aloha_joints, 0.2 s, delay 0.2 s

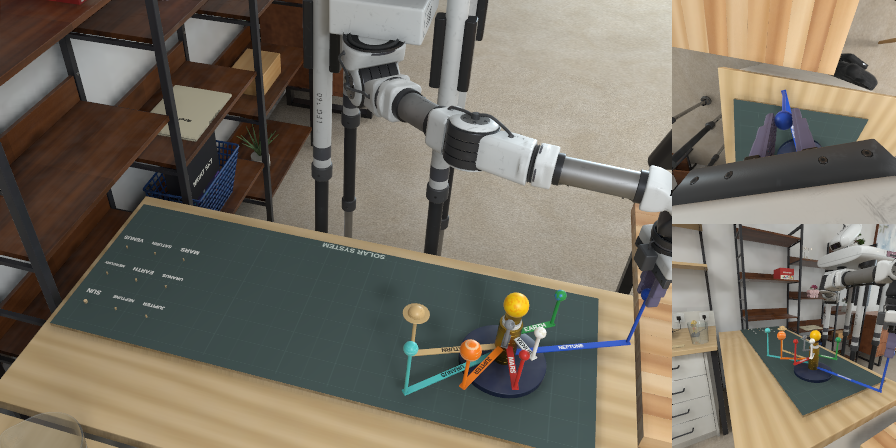R joints -38 100 -98 46 -77 91 -29, 575 601 172, 0 1 -100, 92 38 1, 23. Torso joints 637. Base. Camera 1542 304 1086, -72 -21 -66, -29 96 0
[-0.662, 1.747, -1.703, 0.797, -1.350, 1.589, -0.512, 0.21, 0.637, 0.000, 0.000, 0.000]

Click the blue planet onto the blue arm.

[-0.644, 1.732, -1.711, 0.821, -1.354, 1.582, -0.506, 0.00, 0.636, 0.000, 0.000, 0.000]
